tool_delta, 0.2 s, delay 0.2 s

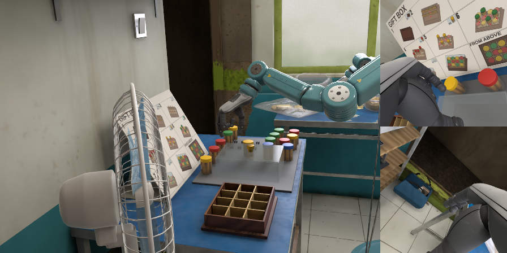R 680 431 1720, 5 100 -2, -91 6 41, 96, tips 15 -12 123, 21 106 124, 4 106 125. L 116 377 1209, -1 100 -4, 96 2 29, 34, tips 15 -13 124, 15 -80 125, 6 -43 74. Base. Camera 1300, -2 28 96, 100 6 0

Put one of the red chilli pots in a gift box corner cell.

R500500500500500500500 L599510508499503533500t500500500i500500500m500500499 B500500500
